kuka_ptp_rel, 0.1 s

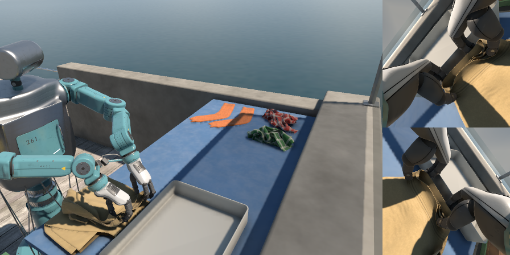R joints 102 19 -103 64 78 -53 35, 674 -108 63, -11 -5 -99, 95 28 -12, 22, tips 16 30 124, 21 69 126, 4 66 125. L joints 91 3 -81 51 55 -67 43, 677 16 63, -11 3 -99, -98 14 11, 32, tips 16 -23 124, 21 -70 125, 4 -70 125. Torso joints 228. Base. Camera 1242 -589 752, -44 78 -46, 88 48 -3

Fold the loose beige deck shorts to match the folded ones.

R: PTP_REL {A1 -0.02, A2 0.66, A3 -0.28, A4 1.27, A5 -1.67, A6 1.03, A7 1.78}
R: GRIP(22.1)
L: PTP_REL {A1 -0.27, A2 0.81, A3 -0.25, A4 1.76, A5 -1.24, A6 0.61, A7 1.45}
